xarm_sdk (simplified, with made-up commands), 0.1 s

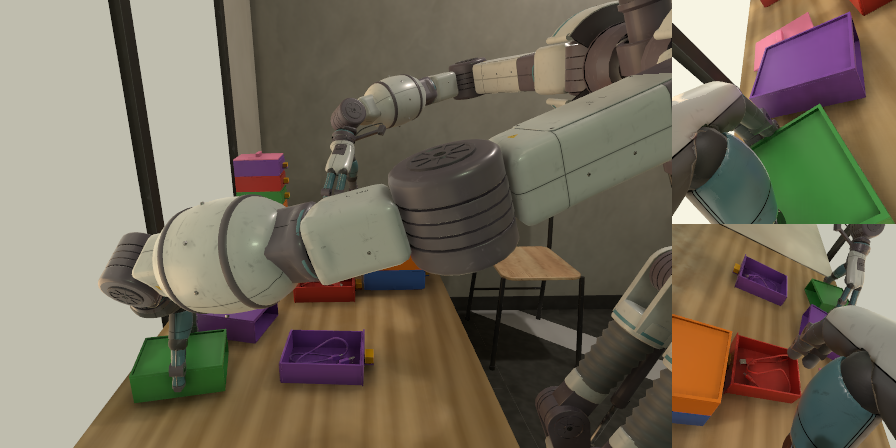R 605 -351 192, -2 0 -100, 34 94 0, 119, tips 22 -20 148, 30 136 150, 6 136 151. L 897 127 42, 1 0 -100, -22 98 0, 119, tips 22 18 149, 30 -128 154, 6 -119 155. Base. Camera 590 817 509, 3 -95 -31, -100 -2 -3
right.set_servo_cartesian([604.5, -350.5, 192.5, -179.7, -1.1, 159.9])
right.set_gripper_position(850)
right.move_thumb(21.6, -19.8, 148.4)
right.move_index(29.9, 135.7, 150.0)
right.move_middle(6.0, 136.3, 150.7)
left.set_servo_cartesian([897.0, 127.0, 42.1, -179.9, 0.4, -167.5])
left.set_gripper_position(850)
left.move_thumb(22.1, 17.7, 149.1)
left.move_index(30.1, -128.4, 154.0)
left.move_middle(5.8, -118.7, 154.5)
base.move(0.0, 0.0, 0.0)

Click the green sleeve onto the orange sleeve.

right.set_servo_cartesian([604.3, -350.3, 192.4, -179.7, -1.1, 159.9])
right.move_thumb(21.6, -19.4, 148.4)
right.move_index(29.8, 135.7, 150.0)
right.move_middle(6.0, 136.4, 150.6)
left.set_servo_cartesian([897.1, 127.1, 46.6, -179.9, 0.5, -167.5])
left.set_gripper_position(756)
left.move_thumb(21.5, 8.1, 151.6)
left.move_index(29.9, -119.0, 156.5)
left.move_middle(5.8, -112.9, 154.5)
base.move(0.0, -0.1, 0.0)
